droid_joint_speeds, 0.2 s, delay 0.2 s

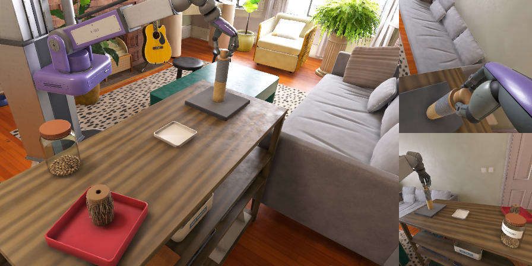R joints 10 113 188 13 -78 -20, 755 -78 232, 0 1 -100, 98 21 0, 26, tips 14 26 122, 21 66 123, 4 67 123, -13 60 119, -28 62 108. Torso joints 414. Base. Camera 841 -1162 568, -12 82 -56, 98 19 7

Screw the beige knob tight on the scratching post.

[-0.34, -0.04, 0.061, -1.31, -0.52, 2.13, 0.88, 0.000, 0.000, 0.000, 0.000, 0.000, 0.000, 0.000, 0.000, 0.000, 0.000, 0.000, 0.000, 0.000, 0.000, 0.000, 0.000, 0.000, 0.000, 0.00]
